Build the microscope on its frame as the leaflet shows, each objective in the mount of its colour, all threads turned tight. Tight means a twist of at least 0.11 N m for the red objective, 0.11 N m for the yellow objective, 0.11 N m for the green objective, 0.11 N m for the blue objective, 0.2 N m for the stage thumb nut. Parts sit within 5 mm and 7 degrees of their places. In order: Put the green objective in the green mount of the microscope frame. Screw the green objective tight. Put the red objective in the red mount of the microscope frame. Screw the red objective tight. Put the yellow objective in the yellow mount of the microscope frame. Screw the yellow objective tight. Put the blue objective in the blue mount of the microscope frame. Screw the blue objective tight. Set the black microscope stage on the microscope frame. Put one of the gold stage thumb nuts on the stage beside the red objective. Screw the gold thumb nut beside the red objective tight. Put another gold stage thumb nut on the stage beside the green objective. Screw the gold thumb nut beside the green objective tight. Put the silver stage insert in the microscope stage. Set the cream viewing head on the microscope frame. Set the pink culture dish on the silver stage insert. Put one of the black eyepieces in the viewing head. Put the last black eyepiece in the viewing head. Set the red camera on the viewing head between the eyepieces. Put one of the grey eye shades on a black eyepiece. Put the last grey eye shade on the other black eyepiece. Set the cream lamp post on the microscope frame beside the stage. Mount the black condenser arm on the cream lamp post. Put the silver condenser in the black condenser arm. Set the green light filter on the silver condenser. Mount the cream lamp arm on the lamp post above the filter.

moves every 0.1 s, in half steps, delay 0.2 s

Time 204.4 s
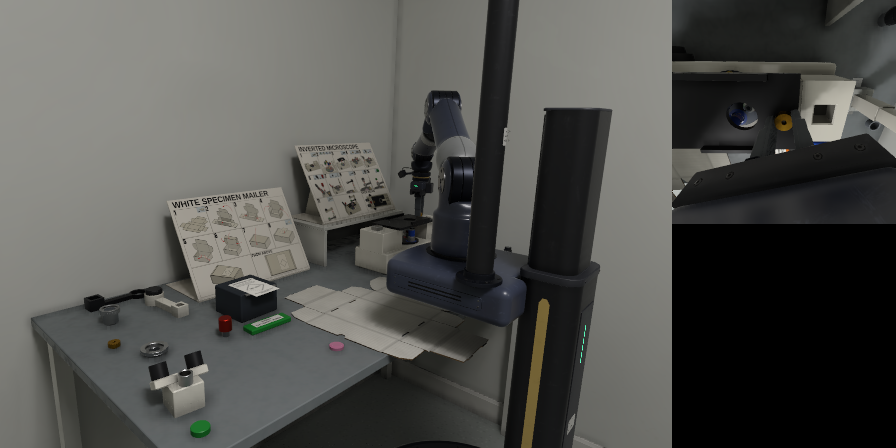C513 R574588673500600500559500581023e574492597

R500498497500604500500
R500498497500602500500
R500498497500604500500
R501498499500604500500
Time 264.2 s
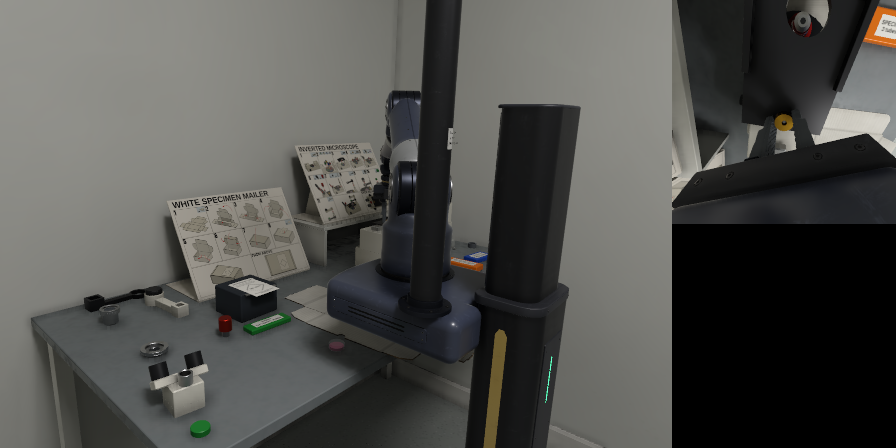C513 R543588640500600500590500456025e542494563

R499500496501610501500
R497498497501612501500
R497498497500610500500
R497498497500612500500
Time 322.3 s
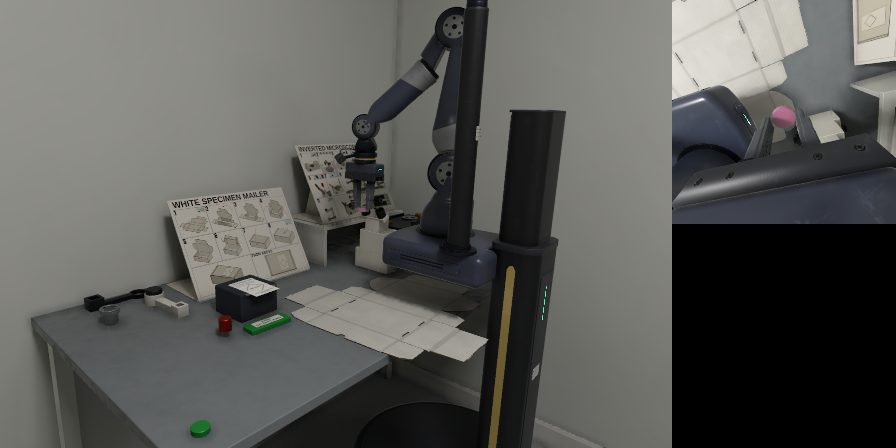C513 R520563590499600499426500567034e575443570

R548482600
R549484601
R552488602
R553492600
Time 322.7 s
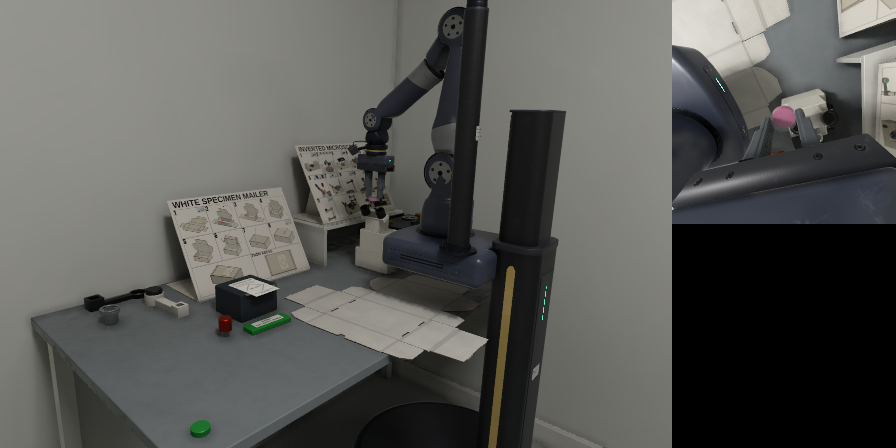C513 R530559611499600499426500567034e576443569

R556494600
R559498598
R561502596
R562510595
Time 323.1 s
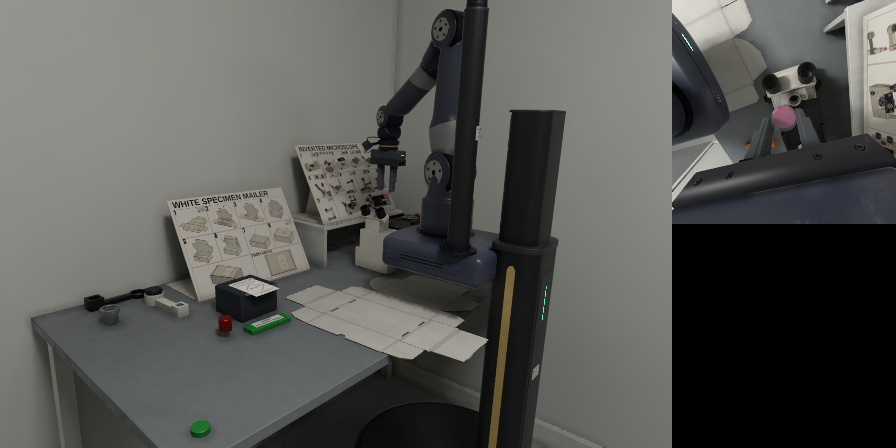C513 R541558632499600500426500567034e572444577

R564518594
R562530586
R561542579
R545552559
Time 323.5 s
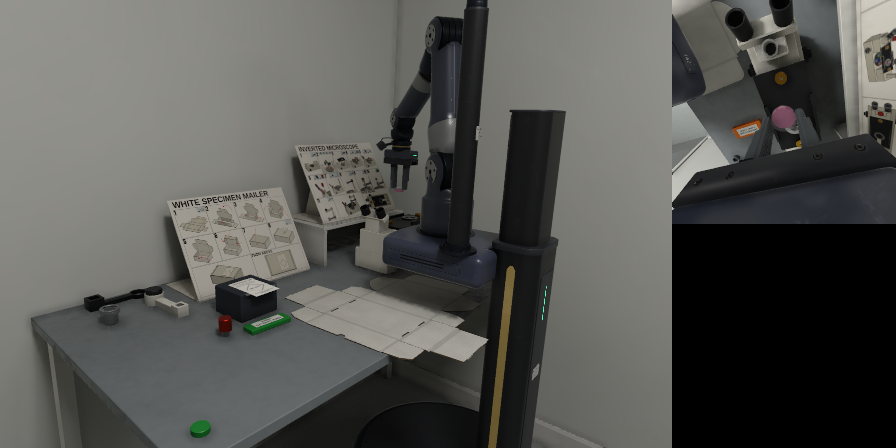C513 R554560651499600500426499567034e571446592

R531556540
R515544519
R504524507
hold
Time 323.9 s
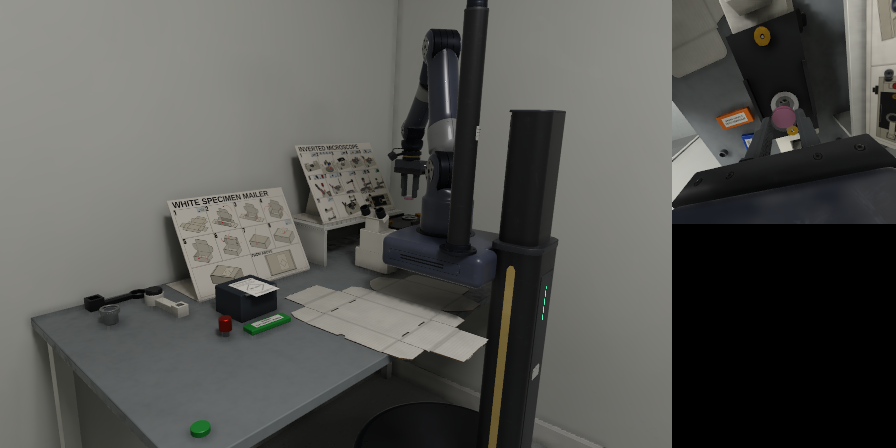C513 R563571662499600500426500567034e571451606

R500502500
hold
hold
hold
hold
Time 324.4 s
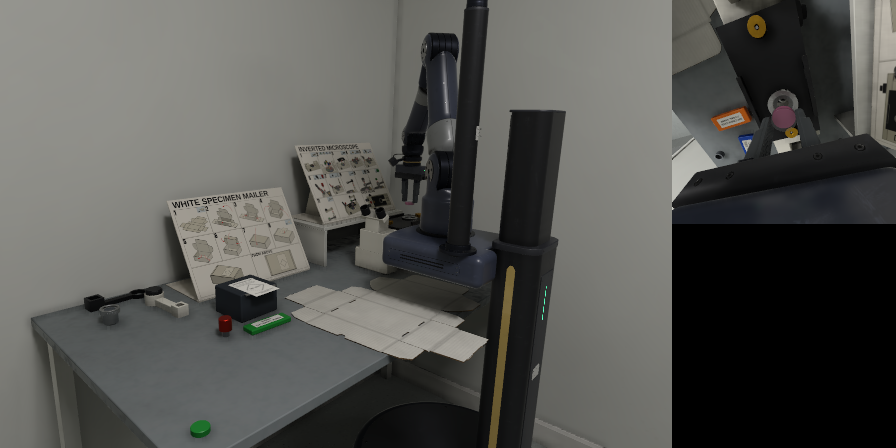C513 R563573663500600500426499567034e571451607

hold
R501520499
R504542499499500501500
R503548500
R501542499
R500530497
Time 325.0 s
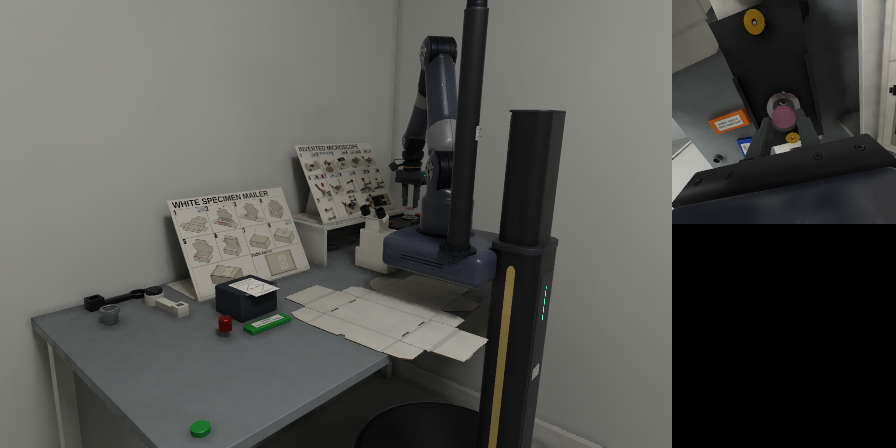C513 R564580663499600500426500567034e571454612

R500520500
R500516500
R500514500
R500508500
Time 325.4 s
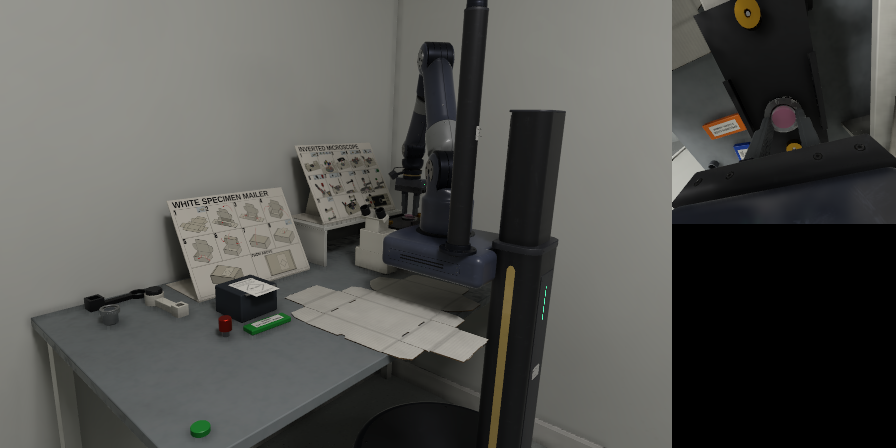C513 R564586663499600500426500567034e570457616

hold
hold
R500502500501500501508
hold
hold
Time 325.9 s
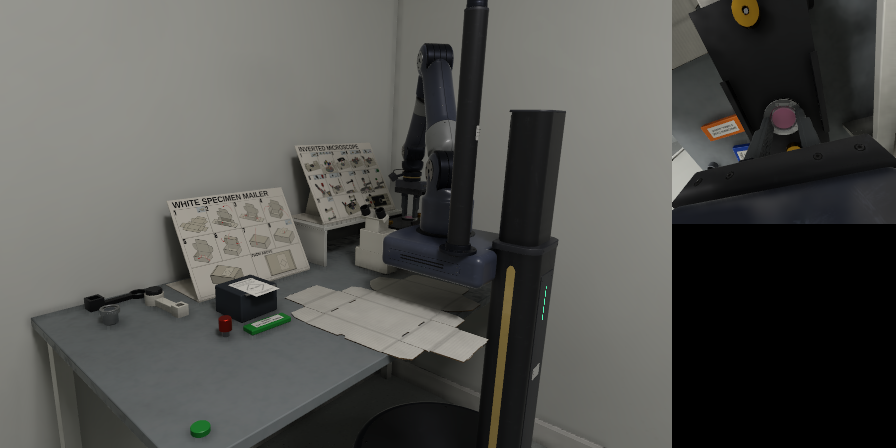C513 R564587663499600500426499567037e570457617

hold
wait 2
R504474499
R516450499500502500500
R543446499500504500500
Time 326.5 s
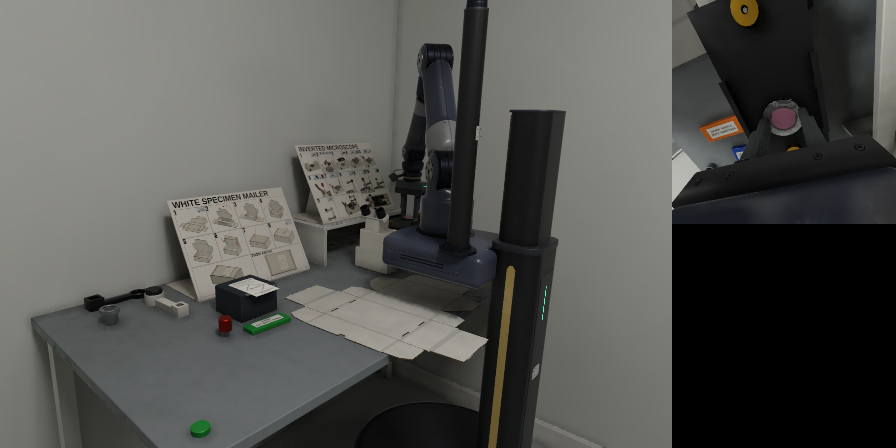C513 R564585663499600500426499567042e571456616

R572456499499506499503
R592474500499508499500
R602492499500508500500
R608504499501508499500
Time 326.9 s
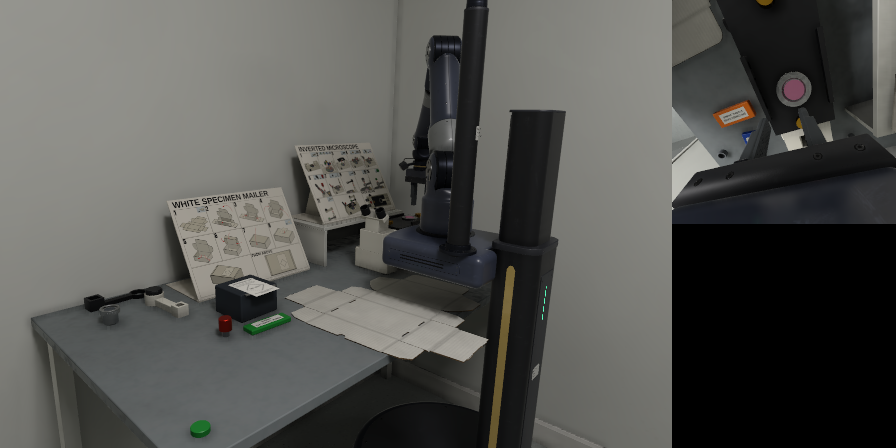C513 R578576663499600500429499570045e577452609

R605512499500508497500
R603520501499508499500
R600524501500508500500
R603528501501508499500
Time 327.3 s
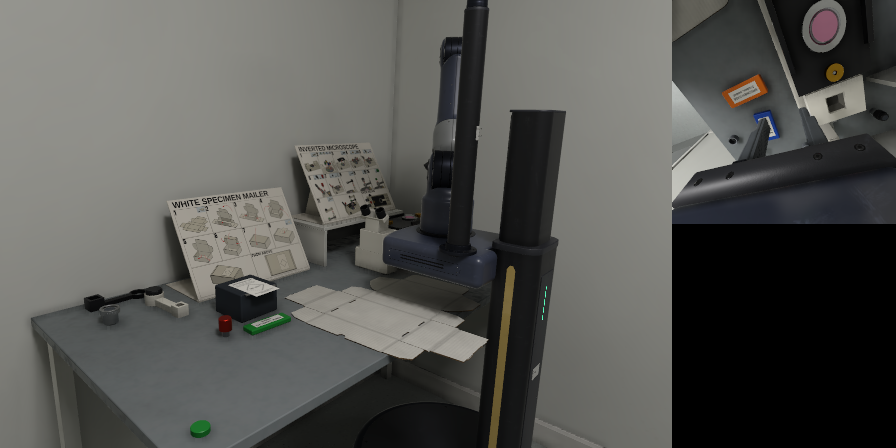C513 R600578663499600500433499575045e587454611

R602530499500508497500
R600534501500508497500
R598536500500508497500
R598540500500508500500
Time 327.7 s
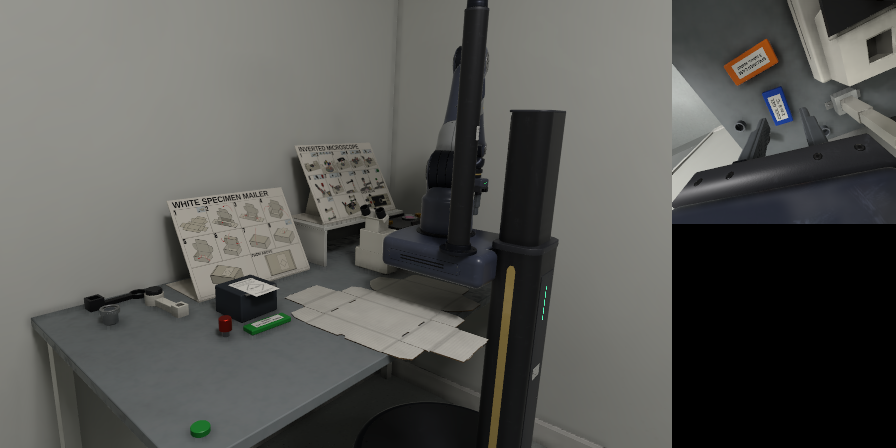C513 R623585663499600500438499579045e600460616

R595542500500508500500
R592548500500508497500
R586552500500506497500
R571552501501506499500
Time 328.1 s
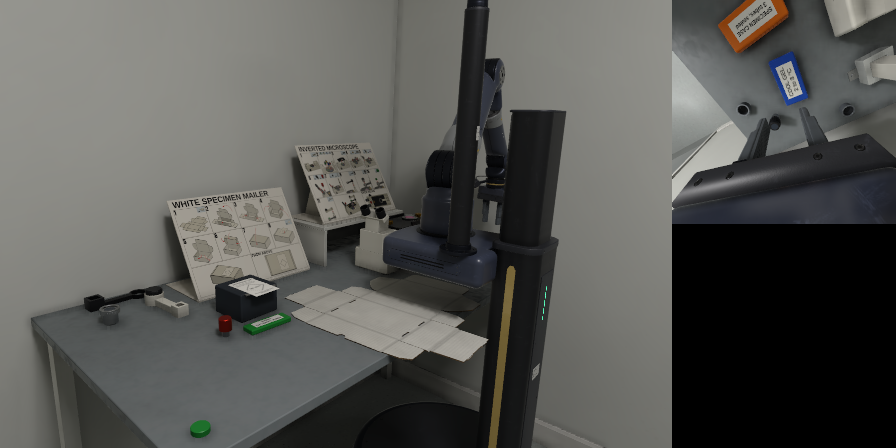C513 R644594664499600500443500582045e614469621

R551548500
R527534500499502499500
R510518499499502499500
R500508500
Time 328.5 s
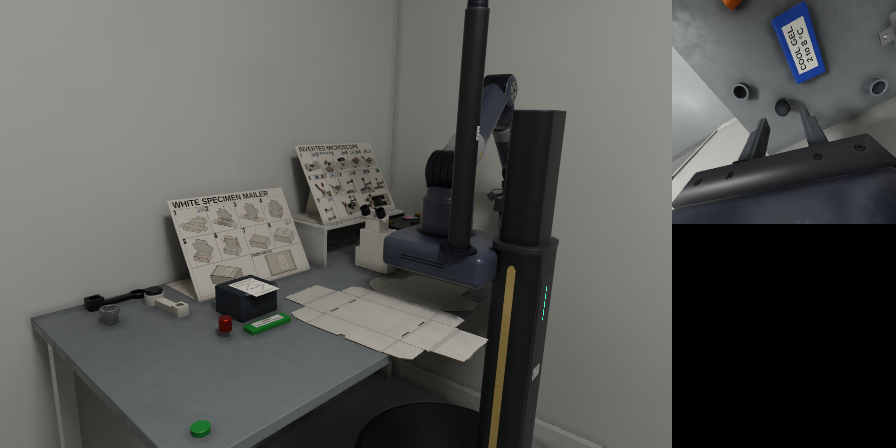C513 R656605664499600500445500584045e623479624

hold
hold
hold
hold
hold
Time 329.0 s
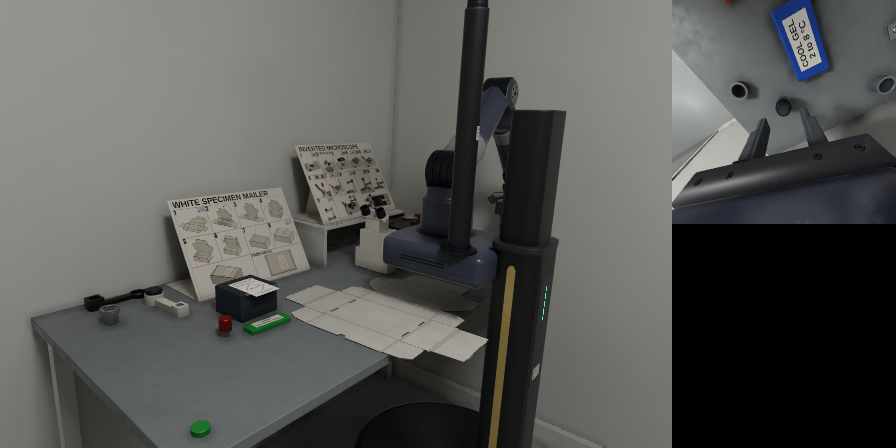C513 R656606664500600500446500584045e623480625

R497498497
hold
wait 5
R501520501
R503542500
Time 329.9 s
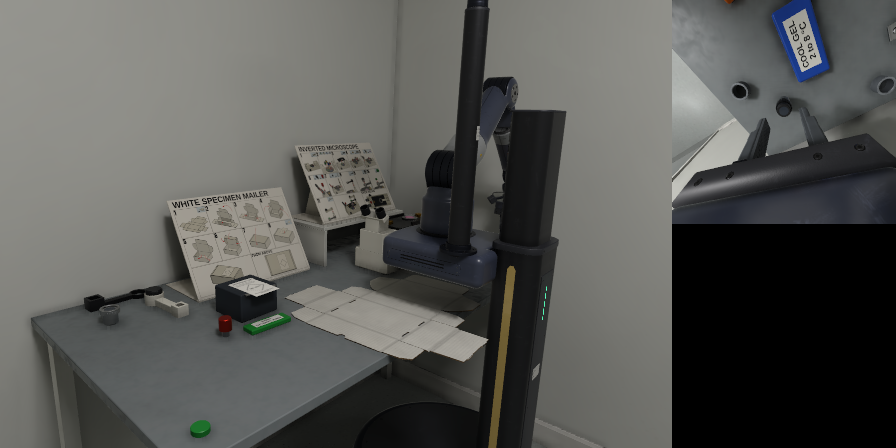C513 R656606664500600500446500584045e623479624

R503552500
R500546500
R499536499
R499528499
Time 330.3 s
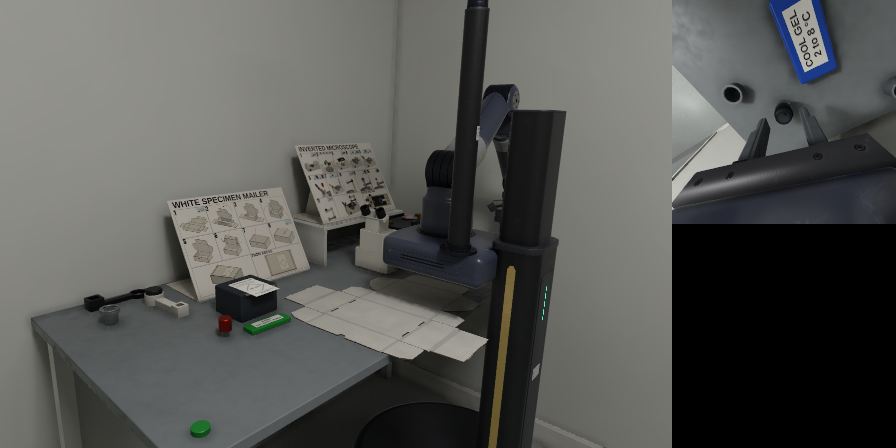C513 R656615664500600500446500584045e626486628

R499514499
hold
hold
R499498501500500500496
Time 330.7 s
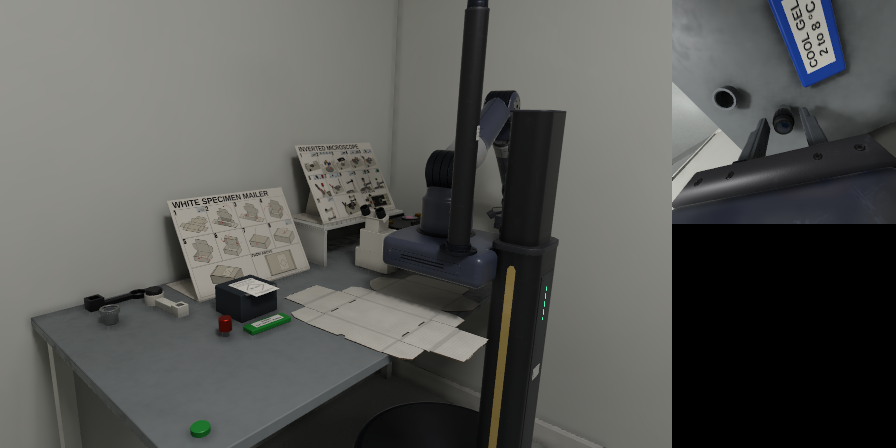C513 R656619664500600500446500584045e627489629

hold
R499500499500500500496
hold
R499498499501500499496
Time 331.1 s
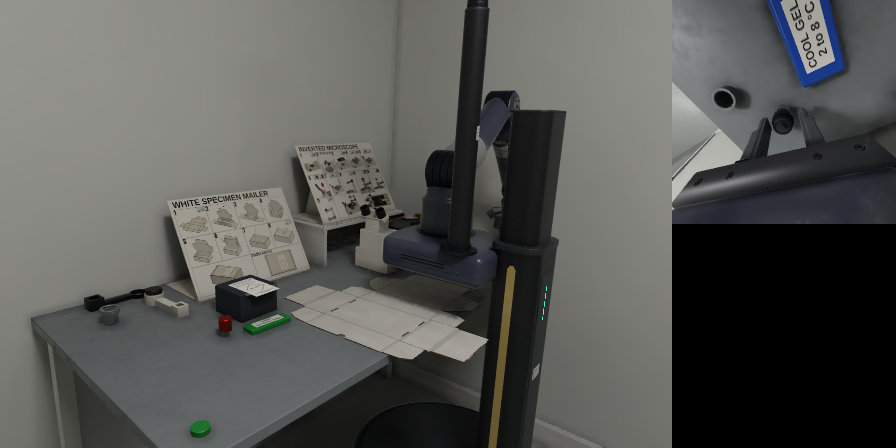C513 R656619664500600500446500584038e627489629

hold
R499498499500500500496
hold
R500500500500500500496
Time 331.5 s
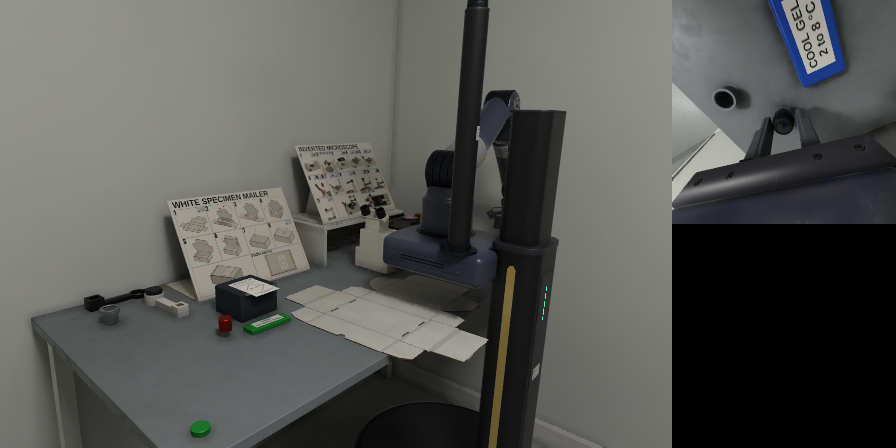C513 R656619664500600500446500584030e627489629

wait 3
R497500500500500500496
R497494500
R496470498501498499500
R492442497503498497500
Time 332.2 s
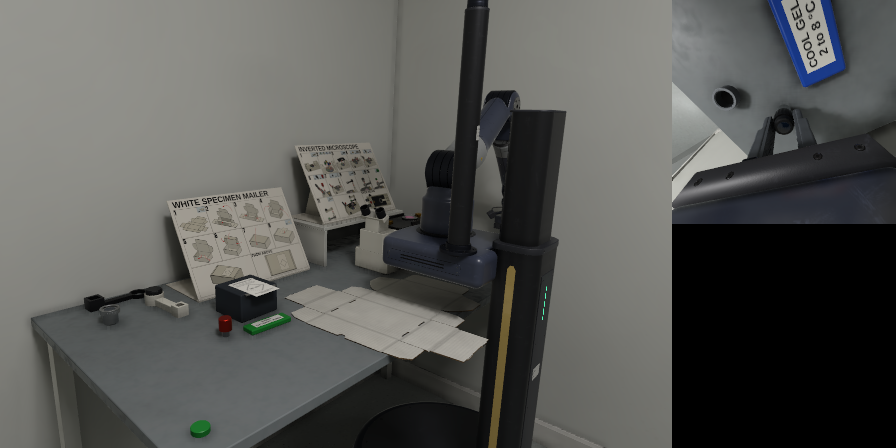C513 R656619664500600500446500584028e627489629

R473420492503498494500
R454412485505496493500
R436414477506494492500
R425424474505494493500
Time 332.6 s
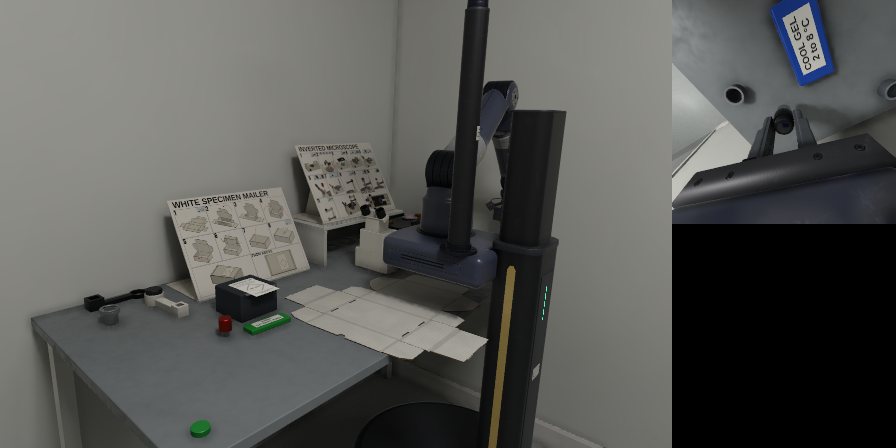C513 R652606663503600502445500583028e619475623

R416432473505496493500
R409438472506496492500
R408446470506494492500
R407450469505494493500
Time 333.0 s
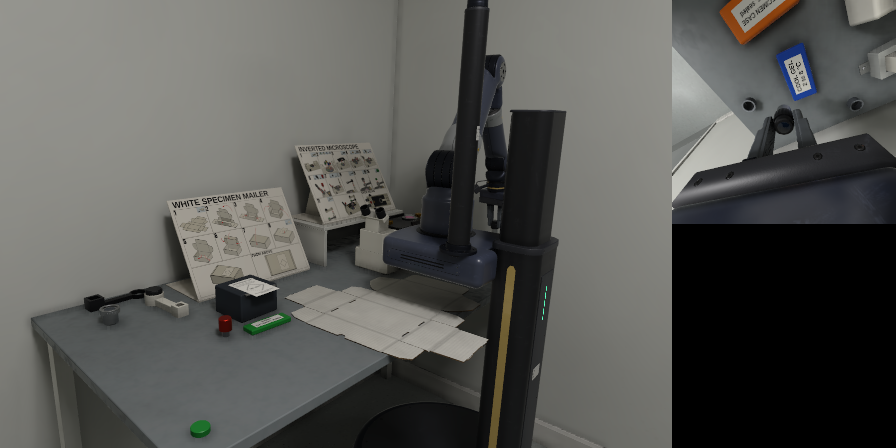C513 R636590657509599507442500581028e603459613

R404452469505496493500
R402454470506496492500
R402460470505494493500
R401462468506494495500
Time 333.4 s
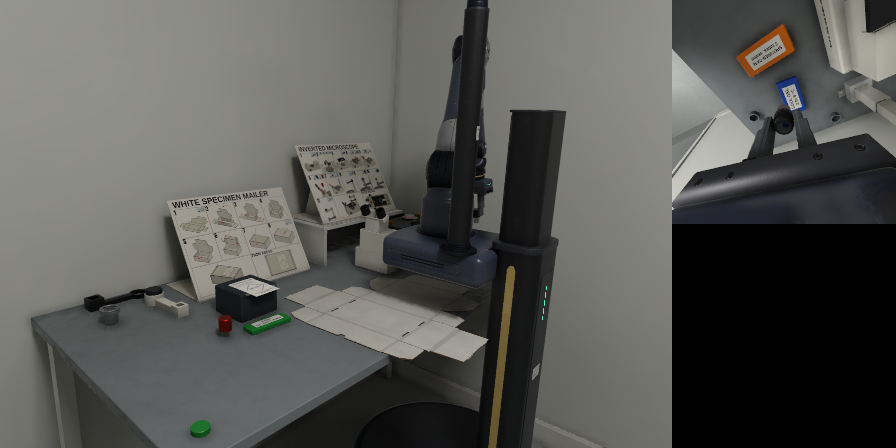C513 R616579650515598512438500579028e588449599

R402464470506494495500
R401464468507496493500
R399466470507496493500
R397468470506494495500
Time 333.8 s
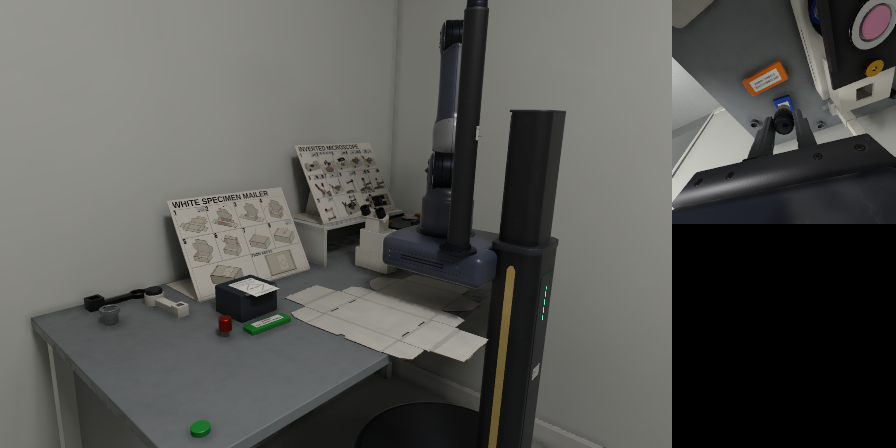C513 R594571643520596517435500576028e577444583

R398470471505494493500
R398472471505496493500
R397474472506496495500
R395474471506494495500
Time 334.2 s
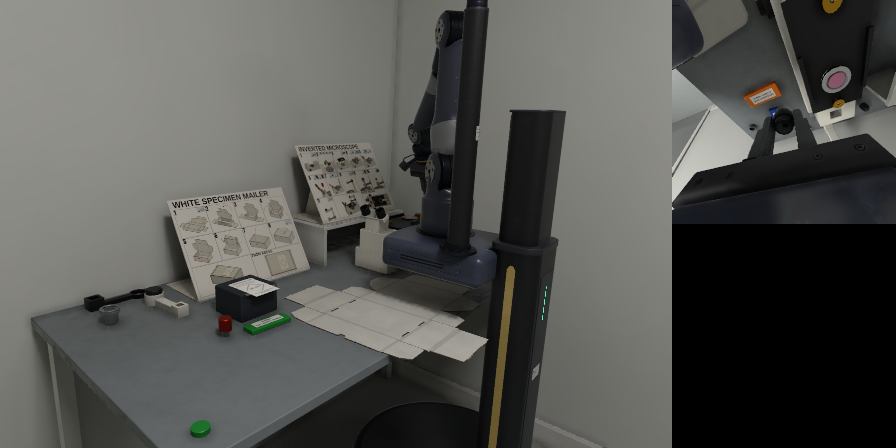C513 R573564636525594523432500574028e575443571

R395476471506494495500
R395478471506496495500
R391480472506496495500
R392484474506494495500
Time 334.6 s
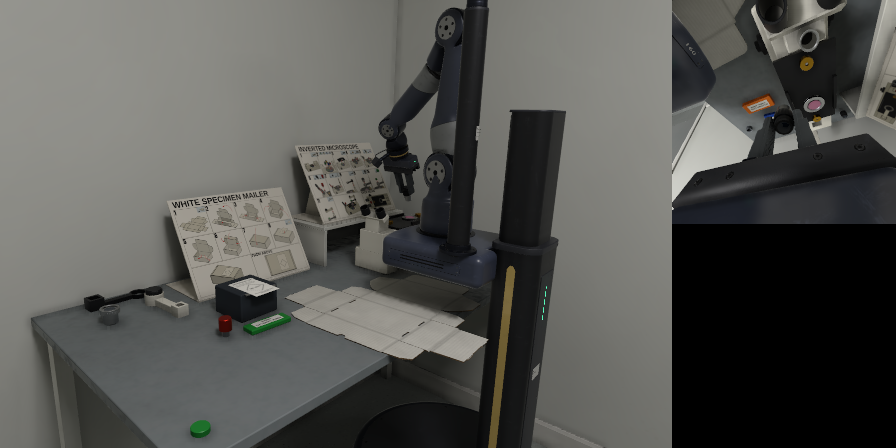C513 R550559629529591529429500571028e573443571

R391486472505494493500
R395490474505496493500
R410500479504498496500
R430510485503498497500
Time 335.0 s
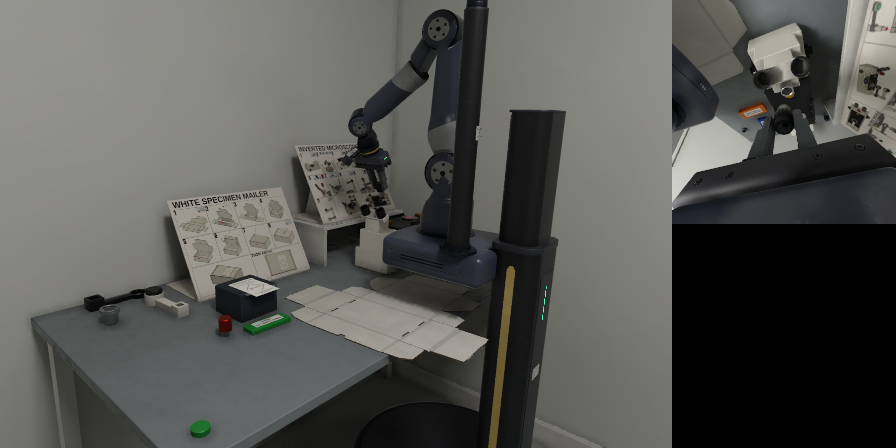C513 R528555623532588535427500568028e562445576

R462512497501498499500
R486512502
hold
hold
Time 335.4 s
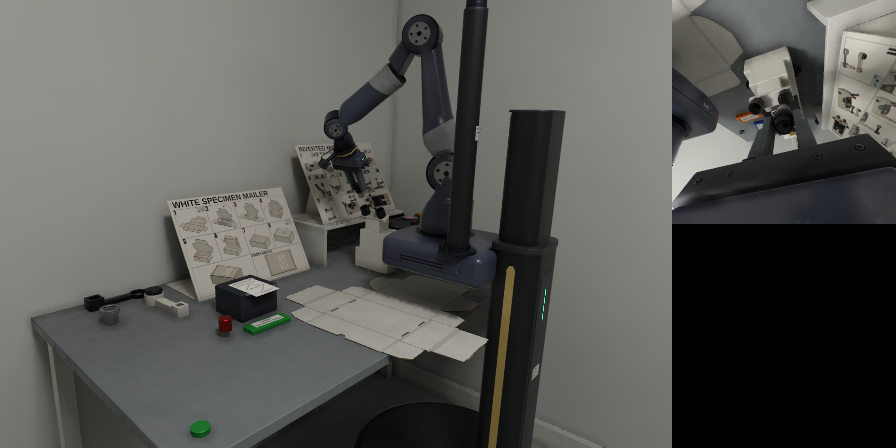C513 R515557620534587537426500567028e552447578

hold
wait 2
R503500503
hold
hold
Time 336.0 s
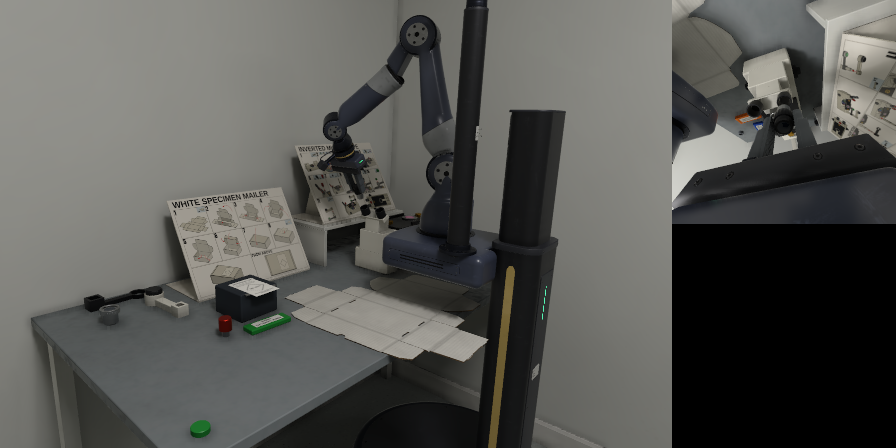C513 R515557621533587537426500567028e552447578

hold
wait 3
R508514506
R512528513
R512532513
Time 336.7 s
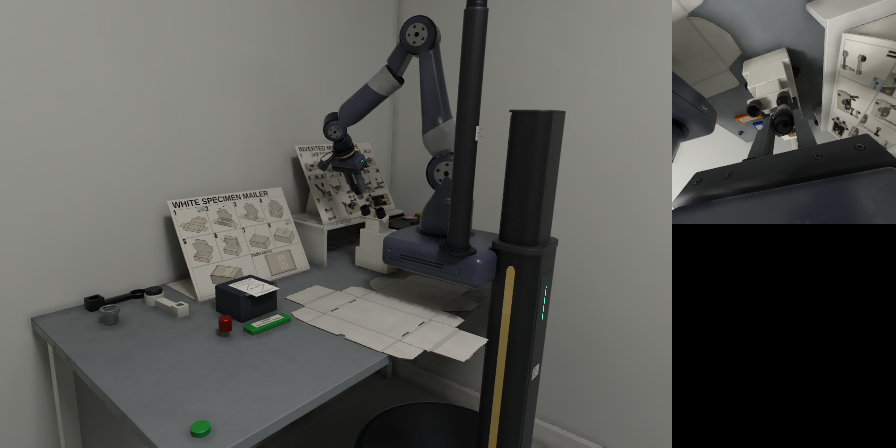C513 R516559621533587537426500567028e552447579

R511528512
R511520509
R510516508
R510518508
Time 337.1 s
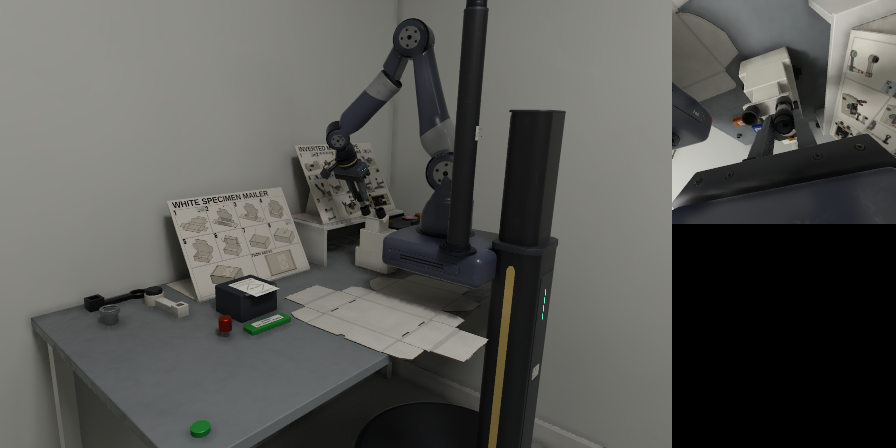C513 R518565624533587537426500567028e548448581

R509522510499500499500
R509522510
R510518508
R507510505
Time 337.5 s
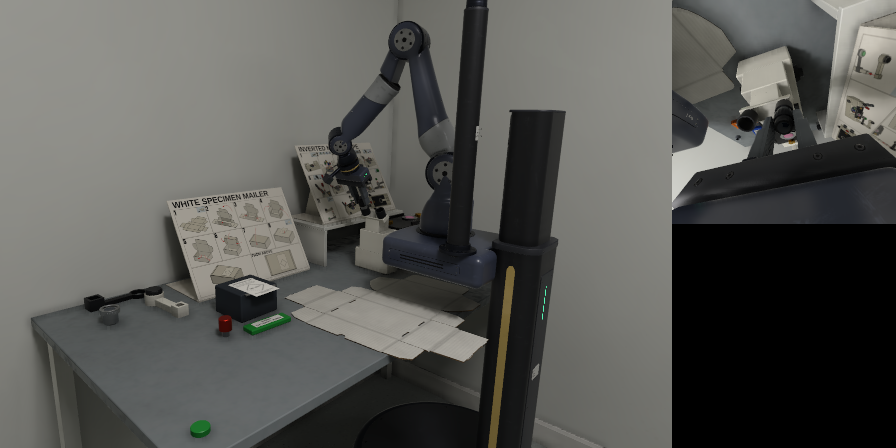C513 R520570626534587536426501567028e545450584

hold
hold
R503500500500500500510
R503500500500500500508
hold
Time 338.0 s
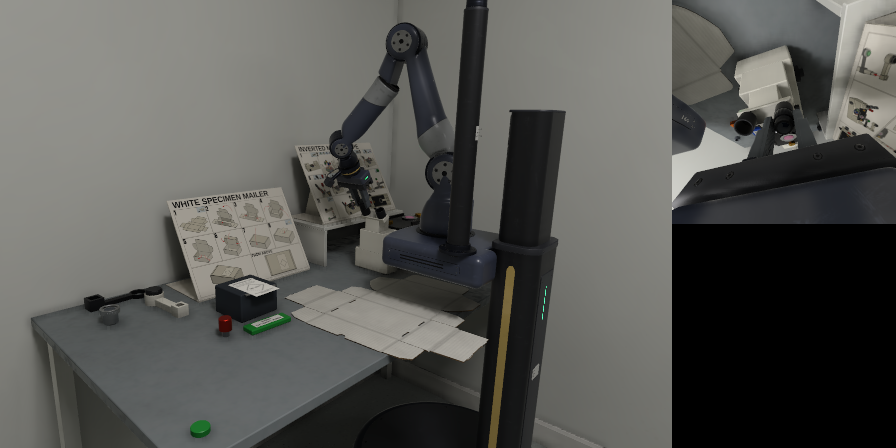C513 R520571626534587537426501567028e544450584

R501500501
hold
hold
hold
